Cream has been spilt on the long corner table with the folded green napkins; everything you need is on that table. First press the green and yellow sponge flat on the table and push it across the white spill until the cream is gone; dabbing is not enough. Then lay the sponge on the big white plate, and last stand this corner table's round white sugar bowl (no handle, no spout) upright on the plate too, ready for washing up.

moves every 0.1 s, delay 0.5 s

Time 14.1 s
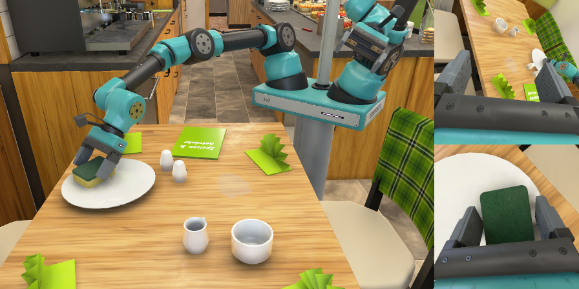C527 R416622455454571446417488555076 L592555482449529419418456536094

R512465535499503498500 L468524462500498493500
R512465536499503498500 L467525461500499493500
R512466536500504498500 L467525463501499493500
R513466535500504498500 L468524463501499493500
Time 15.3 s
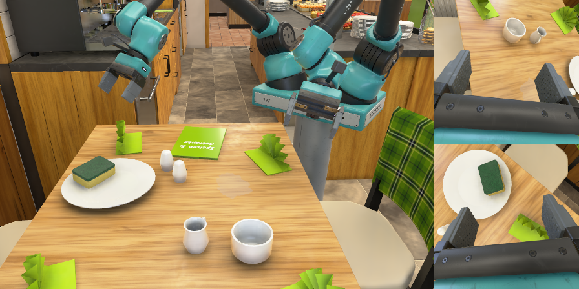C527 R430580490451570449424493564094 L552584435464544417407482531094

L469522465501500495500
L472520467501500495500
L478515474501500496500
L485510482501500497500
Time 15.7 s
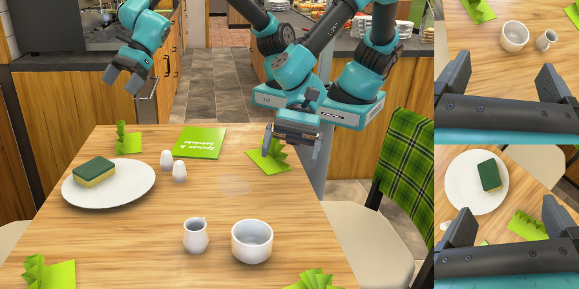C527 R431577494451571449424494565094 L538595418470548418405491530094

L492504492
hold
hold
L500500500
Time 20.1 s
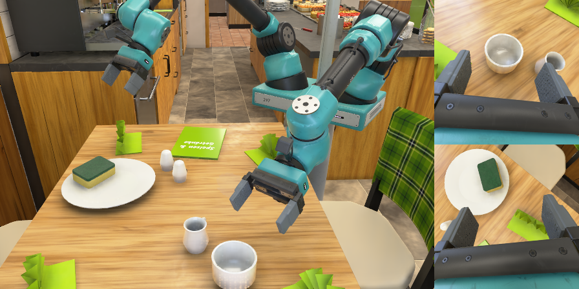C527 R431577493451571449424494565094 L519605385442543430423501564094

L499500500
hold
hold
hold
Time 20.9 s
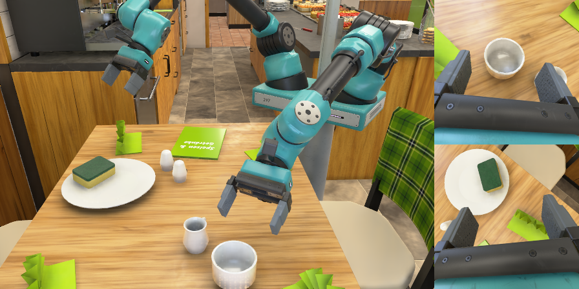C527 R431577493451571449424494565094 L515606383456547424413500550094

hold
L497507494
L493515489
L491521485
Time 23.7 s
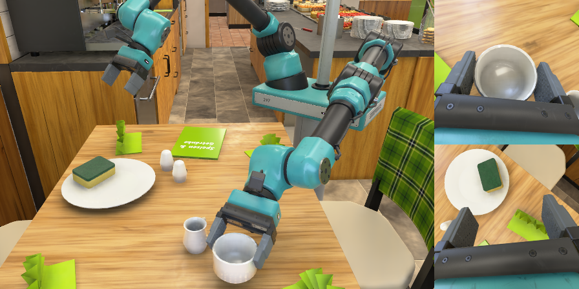C527 R431577493451571449424494565094 L508614372456547423413500550081

L464495536501506500500
L464497537500506500500
L464500536500506500500
L464501536500506500500
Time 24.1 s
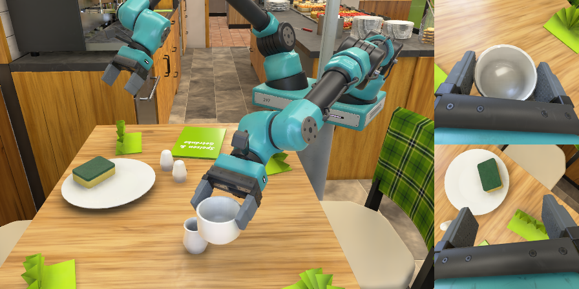C527 R431577493451571449424494565094 L499599381452547426416500554081

L465500536500506500500
L464499537500506500500
L464500536500506500500
L464500536500506500500
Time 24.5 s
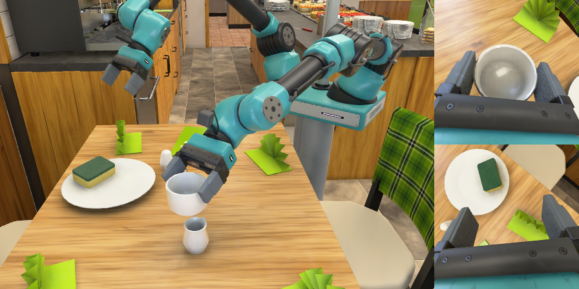C527 R431577493451571449424494565094 L483596396446547430421500561081

L464500537500506500500
L465500536500506500500
L465504536500506500500
L464507536500506500500
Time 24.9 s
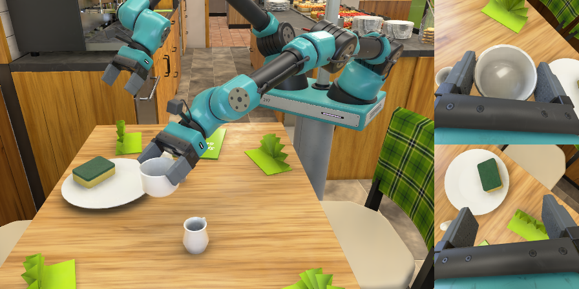C527 R431577493451571449424494565094 L468597412440547435427500568081

L468515532500505500500
L473522527500505501500
L482528518
L489530509
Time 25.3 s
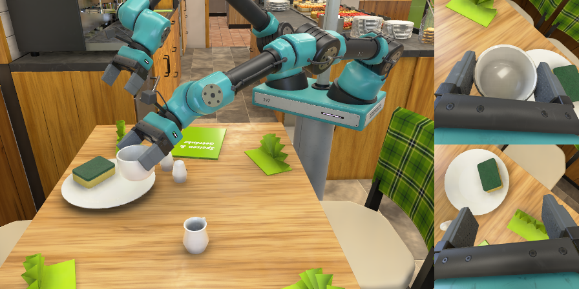C527 R431577493451571449424494565094 L452597428434547441433500575081

L494527503500501500500
L498521500
L500510499
L500503500
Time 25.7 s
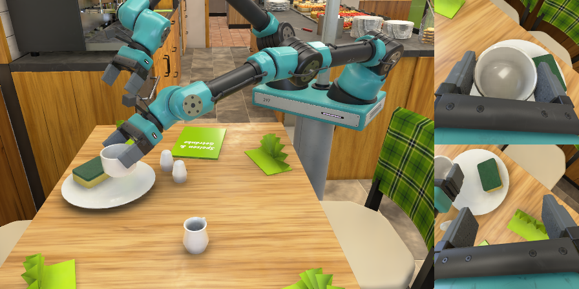C527 R431577493451571449424494565094 L439605441430547447439500579081

hold
hold
hold
L500502500
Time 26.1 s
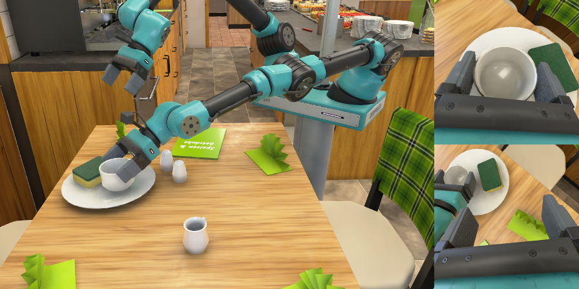C527 R431577493451571449424494565094 L436615443429547447440500580081

L499504501
L499505501
L499504501
L500504500
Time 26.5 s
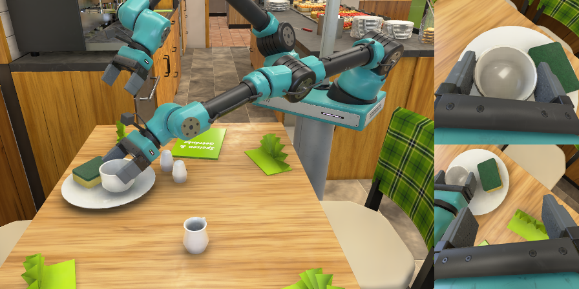C527 R431577494451571449424494565094 L436616443429547447440500580081

L500505500
L500506500
L500500500
hold
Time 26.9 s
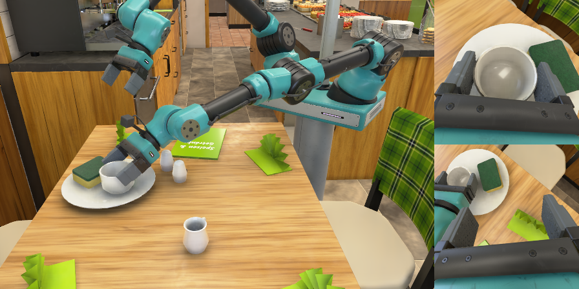C527 R431577494451571449424494565094 L436617443429547447440500580081

hold
hold
hold
hold
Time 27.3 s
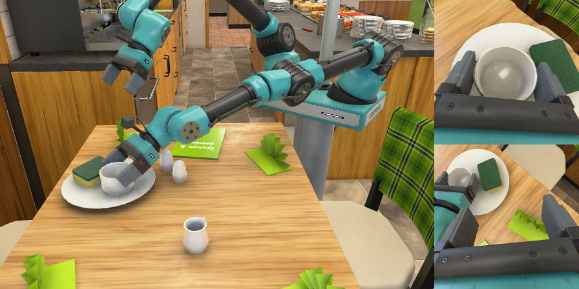C527 R431577494451571449424494565094 L436618443429547447440500580081

L500500500500500500510
L500500500500500500509
hold
hold
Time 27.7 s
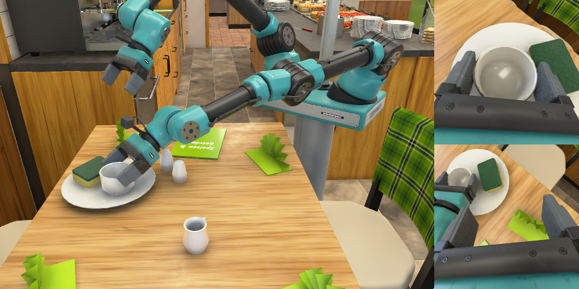C527 R431577493451571449424494565094 L436618443429547447440500580081

L502498502
L507491505
L512483509500500500504
L516478514
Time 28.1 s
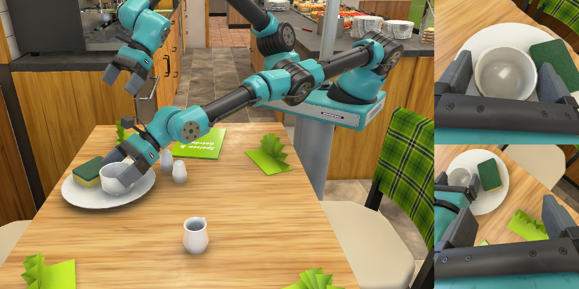C527 R431577494451571449424494565094 L436618443429547447440500580090

L519475517
L523471518
L525469519
L527467520501500499500
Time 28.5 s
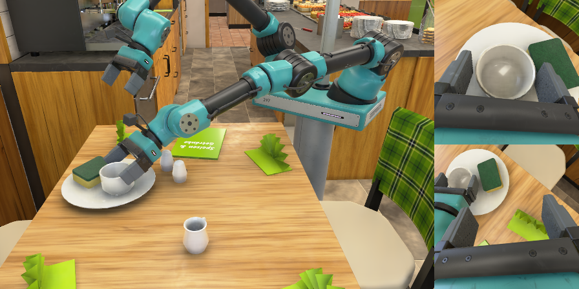C527 R431577493451571449424494565094 L438615444429547447440500580090

L526469520
L521475517
L513485511
L507493505
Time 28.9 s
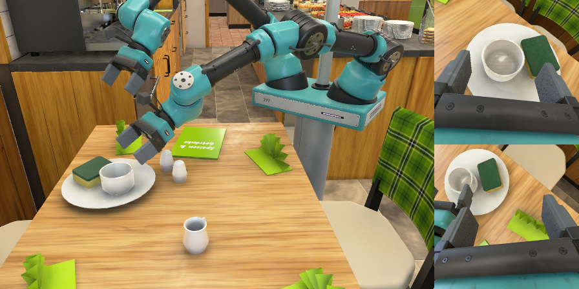C527 R431577494451571449424494565094 L447604451429546447440500580094

L502498502
hold
hold
hold
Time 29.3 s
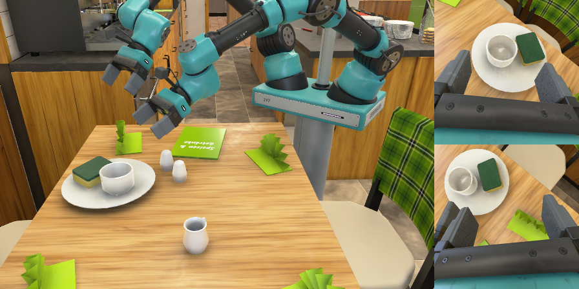C527 R431577493451571449424494565094 L457592459429547447440499580094

hold
hold
hold
hold
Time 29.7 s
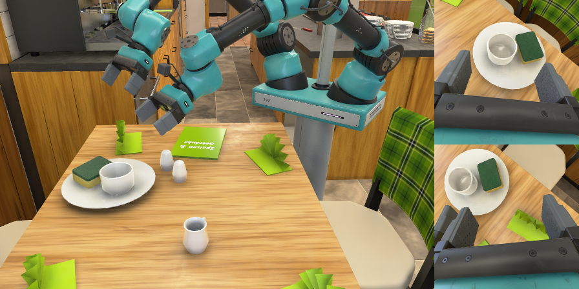C527 R431577494451571449424494565094 L458590460429547447440500580094

hold
hold
hold
hold
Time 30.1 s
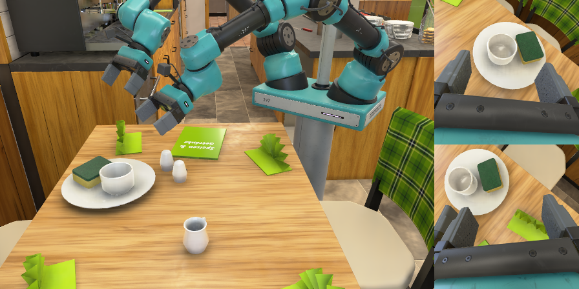C527 R431577494451571449424494565094 L458590460429547447440500580094

hold
hold
hold
hold
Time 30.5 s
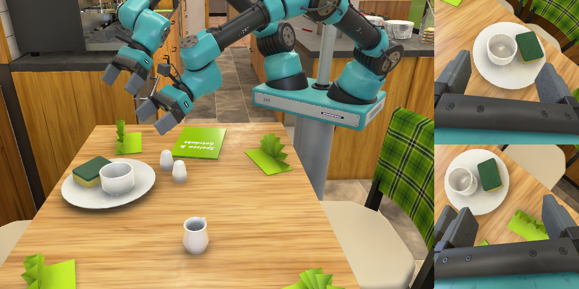C527 R431577494451571449424494565094 L458590460429547447440500580094

hold
hold
hold
hold
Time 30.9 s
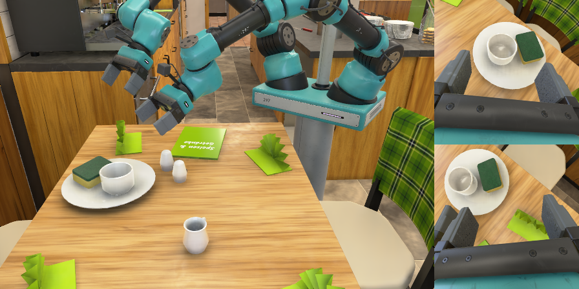C527 R431577494451571449424494565094 L458590460429547447440500580094

done
